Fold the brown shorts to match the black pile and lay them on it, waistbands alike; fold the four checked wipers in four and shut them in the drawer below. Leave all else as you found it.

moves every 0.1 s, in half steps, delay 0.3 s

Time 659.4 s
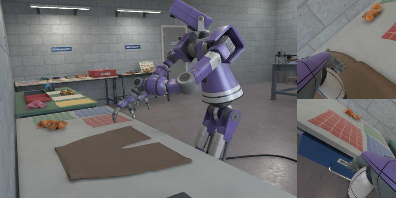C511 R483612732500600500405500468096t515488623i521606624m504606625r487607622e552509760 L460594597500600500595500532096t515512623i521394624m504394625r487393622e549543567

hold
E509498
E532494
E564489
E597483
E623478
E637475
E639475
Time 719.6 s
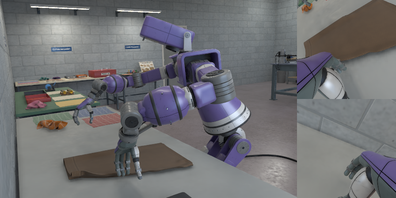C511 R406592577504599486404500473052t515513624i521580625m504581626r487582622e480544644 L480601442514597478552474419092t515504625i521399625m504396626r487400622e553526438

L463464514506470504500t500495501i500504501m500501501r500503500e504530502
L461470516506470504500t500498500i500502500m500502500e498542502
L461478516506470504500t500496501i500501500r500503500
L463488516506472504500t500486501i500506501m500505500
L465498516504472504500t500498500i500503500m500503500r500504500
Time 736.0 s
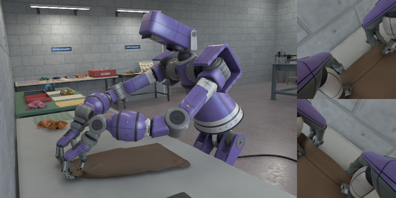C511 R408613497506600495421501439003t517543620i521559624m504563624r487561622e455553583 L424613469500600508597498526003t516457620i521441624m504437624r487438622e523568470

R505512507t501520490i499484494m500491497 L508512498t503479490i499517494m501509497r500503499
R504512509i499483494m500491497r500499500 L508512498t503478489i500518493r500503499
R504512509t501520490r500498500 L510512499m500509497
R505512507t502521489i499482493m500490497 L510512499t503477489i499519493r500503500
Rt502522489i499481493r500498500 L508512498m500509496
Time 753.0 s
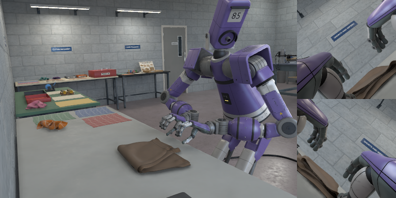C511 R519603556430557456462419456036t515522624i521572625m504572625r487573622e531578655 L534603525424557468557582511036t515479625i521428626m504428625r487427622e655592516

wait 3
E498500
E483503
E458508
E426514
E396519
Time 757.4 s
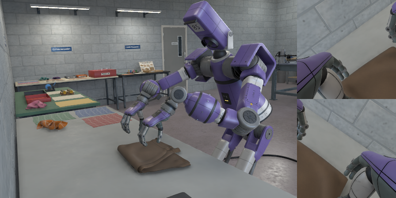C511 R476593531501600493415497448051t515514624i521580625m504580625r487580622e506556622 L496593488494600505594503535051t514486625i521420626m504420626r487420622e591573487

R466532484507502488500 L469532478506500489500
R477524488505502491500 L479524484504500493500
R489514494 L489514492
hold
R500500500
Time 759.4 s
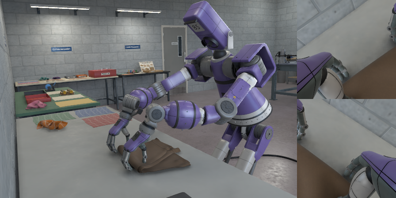C511 R463611521514599499415512449051t515514624i521580625m504580625r487580622e510557602 L482611479509599512593488535051t514486625i521420626m504420626r487420622e574565494

hold
L500502500t501501500
R500504500 L500504500
R500506500t500499500 L500506500t501501499
R500508500 L500508500
R502508501 L502508501
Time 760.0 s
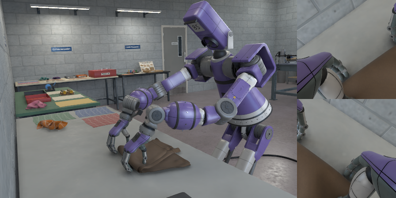C511 R463612521514599499415512449051t515514624i521580625m504580625r487580622e510557602 L482612479509599512593488535051t515486625i521420626m504420626r487420622e574565495

R502510501 L502510501
Rm500501501
R502510501 Lm501499500
L502510501
Rm501502501 Lt500500501m501499501
hold
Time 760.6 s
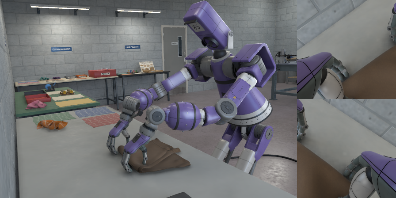C511 R463612521514599498415511449052t515513624i521580625m504580625r487580622e510557602 L482612479508599511593489535052t515487624i521420626m504420624r487420622e574565495

Rt500500501m501502502
hold
Lm500498501
hold
Rm500503501 Lm500498502
R503512499500500500500 L502510501502500501500
R504510500499500502500t500502499i500498500m500500501r500498500 L504510502501500503500t500498500i500502500m500501501r501502500
Rt500505499m500499500r500494500 Lt500495500i500503500m500501500r501506500
R504510502t501512498i499493499m500496499r500494500 L505510503t501488498i500507499m500504499r500506500
R505510503t502523496i499488499m500492499r500495500 L505510503t502477496i500512498m500507499r500505500
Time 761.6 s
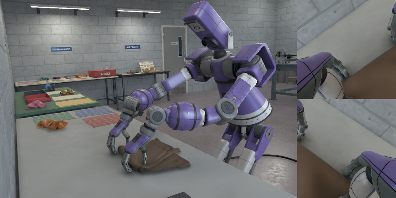C511 R463612521512599498414509449051t515514625i521580625m504580625r487580622e510558603 L482612479506599511593490535051t515486625i521420626m504420625r487420622e575566494

Rt502525495i499487498m500492499r500497500 L505510503t502475495i500513498m500508499r500504500
R501508503t502526493i500486497m500490498r500495500 Lt503469490i500517496m500511498r500505500
R501508503t501517495i500489498m500491499r500494500 L503508499t502480493m500509498r500506500
R504508502t501509498i500492499r500493500 L504508500t501492498i500509498m500506499r500507500
R505508503t500504500r500494500 L506508501500500500500t500500501i499506499m500503500r500506500
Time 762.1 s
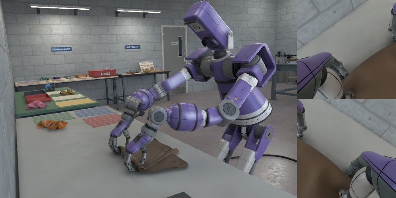C511 R464613522513599498415510449018t516535621i520567624m504570624r487572622e510558604 L483613480506599511593490535015t516462620i521435624m504430624r488429622e576567494

R504508505t499501501i500496500m500497500r500494500 L506508501t499502502i499504500m500502501r500505499
Rt499499501 L507510499t499502502m500502501r500504499
R504510505m500497500r500496499 L507510499m500502500
Rt499502500i500495499m500496500r500496499 L509510500t499499501i500506499m500503500r500503500
R504510505t500508498i500492498m500495499 L508512502t500495499i500509498m500505499
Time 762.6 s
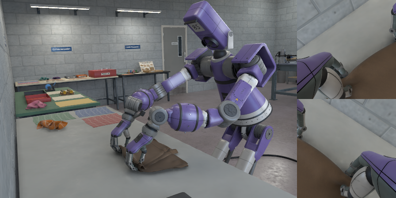C511 R465612522512599498415509449011t517538621i521564625m504565624r487564622e510559605 L484613480506599511593491535010t517460621i521436624m504435624r488437622e577568494

R506510506t500512496i500490497m500494498 L508512502t500491497i500511497m500506499r500503500
Rt501520492i499485495m501492497r501496500 Lt501483493i499516495m501508498r500503500
R504512505t501521491i499485495m501492497 L507512499t502480491i499517494m501508497
R504512505t502522490i500484494m501491497 L509512500t502478490i499518494m501509497r500503500
R504510505t502523489i500483494m500491497r500496499 Lt502478489i500519493m500509497
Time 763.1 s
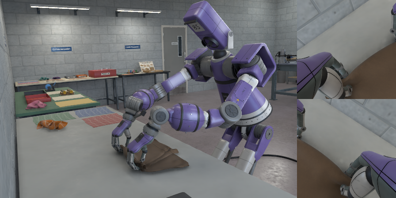C511 R466612522512599497415509449006t517540621i521561624m504562624r487561622e510559606 L485612481506599511593491535006t517459621i521438625m504438625r487440622e578569494

R504512505i499482494m500490497 L506512501t502478489m500509497r500503500
R504512505t501524488i499482493r500496499 L508510502t502477488i499520492m500510496r500503499
R505510507i499481493m500490496r500496499 L509510500
Rt501525488m501490496r500496499 L507510499
R504512505
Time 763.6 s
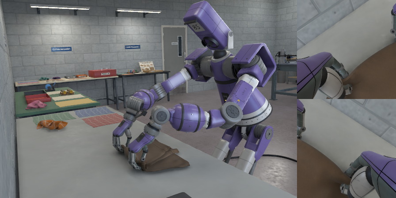C511 R467612523512599497415509449005t518541621i521561625m504560625r487559622e510560607 L486612481506599511593491535003t518458621i521439625m504440624r487442622e579570493

R503512504503502499500i499480492 L505512498t502477488r500502500
Rm500490496
R500510504 Li501520492
hold
Rr501496499
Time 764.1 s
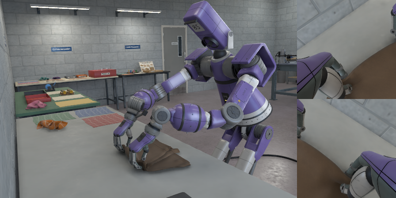C511 R467612523512599497414509449005t518541622i520561625m504560625r487558622e510560607 L486612482505599511593491535003t517458621i519439625m504440624r487443622e580570493

Lt501476488
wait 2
R502502505502500501500 L507502499498500499500i499521492
R505492507501500503500 L511492501497500501500
R509480509500502504500t502526487 L512480502m501510496
R510470510500502504500m501490496 L513468505498498504500r501502499
R511460508497500505500i500479492 L515460506497500505500
R514456508497500505500 L517458507495500504500t502475488i500521492r500502500
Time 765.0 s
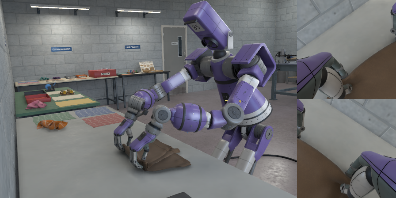C511 R468611524511599498414508449004t518541622i520561625m504559625r487556622e510560609 L487611482505599510593492535002t517458621i520440625m504441624r487444622e582571492

R516456509499500506500 L518458510495500504500
R517458511499500506500t501527487m500490496r500497499 L519458508497500505500t502475487m500509496
R518460512498500504500i500479491m500490495 L520458509498500504500t502474486i502522491m500510496r500502499
R518458512498500504500i500478491m500489495 L519458510498500504500
R519460510498500504500e491484516 L519460510498500504500
